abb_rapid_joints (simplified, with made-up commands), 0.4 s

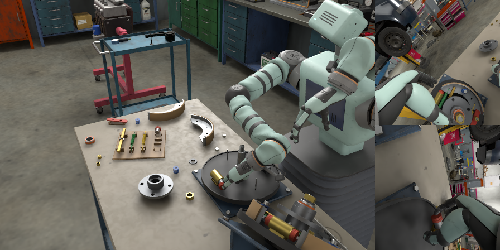R joints 95 8 -78 77 95 -137 125, 515 57 70, -1 -50 -87, 100 -1 0, 23, tips 13 16 104, 18 67 106, 5 37 62. L joints 114 93 -61 115 132 -111 86, 445 284 377, 0 0 -100, -100 0 0, 81, tips 13 10 103, 18 -89 104, 3 -90 105. Torso joints 214. Base. Camera 984 793 814, -34 -79 -51, -91 41 -3
T_ROB_R: MoveAbsJ [94.9,8.5,-78.1,76.5,95.2,-136.7,124.7], v10, fine, tool0;
T_ROB_R: g_MoveTo 22.8;
T_ROB_R: Set_thumb [13.3,16.4,104.5];
T_ROB_R: Set_index [17.8,67.1,105.6];
T_ROB_R: Set_middle [5.3,36.5,62.1];
T_ROB_L: MoveAbsJ [114.1,93.2,-60.8,114.9,132.4,-110.6,86.1], v10, fine, tool0;
T_ROB_L: g_MoveTo 80.6;
T_ROB_L: Set_thumb [12.7,10.3,103.3];
T_ROB_L: Set_index [17.8,-89.0,104.3];
T_ROB_L: Set_middle [3.5,-89.5,105.2];
Set_torso [213.6];
Set_base [0.0,0.0,0.0];

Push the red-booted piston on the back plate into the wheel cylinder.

T_ROB_R: MoveAbsJ [94.6,9.9,-78.1,78.6,95.4,-136.7,124.9], v30, fine, tool0;
T_ROB_R: g_MoveTo 7.9;
T_ROB_R: Set_thumb [13.6,16.2,104.5];
T_ROB_R: Set_index [10.0,57.2,104.7];
T_ROB_R: Set_middle [5.2,36.7,61.4];
T_ROB_L: MoveAbsJ [114.8,92.4,-61.1,115.0,132.6,-111.4,87.4], v10, fine, tool0;
Set_base [0.0,-0.1,0.0];
